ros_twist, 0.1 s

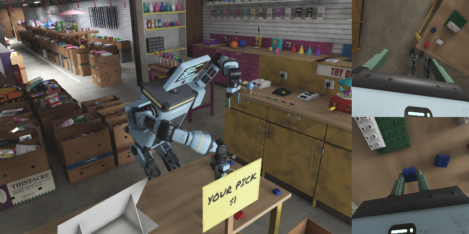R 588 -167 59, -2 -1 -100, 96 -29 -1, 30. L 434 248 362, 1 0 -100, 0 -100 0, 110. Base. Camera 1258 -1288 984, -61 70 -38, 77 64 -4

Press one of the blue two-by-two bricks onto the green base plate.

right_twist: {linear: {x: 0.055, y: 0.202, z: -0.039}, angular: {x: 0.03, y: 0.05, z: 0.00}}
right_gripper: {position: 0.000}
left_twist: {linear: {x: 0.000, y: 0.000, z: 0.000}, angular: {x: 0.00, y: 0.00, z: 0.00}}
left_gripper: {position: 0.110}
cmd_vel: {linear: {x: 0.000, y: 0.000}, angular: {z: 0.00}}
